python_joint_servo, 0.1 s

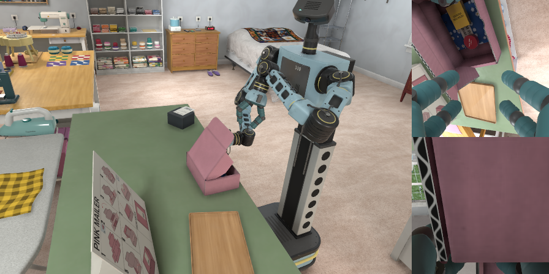R joints 22 16 -72 88 -71 -69 12, 530 -24 974, 100 -3 5, 3 100 1, 0, tips 19 -8 129, 19 4 129, -19 6 130, -19 -7 130. L joints 71 38 -62 130 63 -115 55, 418 128 1133, 38 10 -92, -86 41 -31, 43, tips 19 29 131, 19 -29 131, -19 -29 131, -19 30 131. Torso joints 799. Base. Camera 1009 1033 1655, -36 -79 -49, -92 39 4
right.servo_j([0.384, 0.271, -1.265, 1.527, -1.232, -1.212, 0.208])
right.gripper.move(0.000)
right.move_thumb(0.019, -0.008, 0.129)
right.move_index(0.019, 0.004, 0.129)
right.move_middle(-0.019, 0.006, 0.130)
right.move_ring(-0.019, -0.007, 0.130)
left.servo_j([1.232, 0.668, -1.075, 2.273, 1.100, -2.009, 0.955])
left.gripper.move(0.043)
left.move_thumb(0.019, 0.029, 0.131)
left.move_index(0.019, -0.029, 0.131)
left.move_middle(-0.019, -0.029, 0.131)
left.move_ring(-0.019, 0.030, 0.131)
torso.move(0.799)
base.move(0.000, 0.000, 0.000)

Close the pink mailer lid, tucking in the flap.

right.servo_j([0.384, 0.264, -1.269, 1.507, -1.241, -1.213, 0.216])
right.move_thumb(0.019, 0.014, 0.117)
right.move_index(0.019, -0.030, 0.101)
right.move_middle(-0.019, -0.025, 0.105)
right.move_ring(-0.019, 0.031, 0.098)
left.servo_j([1.423, 0.504, -1.162, 1.980, 1.272, -1.937, 1.148])
left.move_thumb(0.019, 0.030, 0.131)
left.move_index(0.019, -0.030, 0.131)
torso.move(0.802)
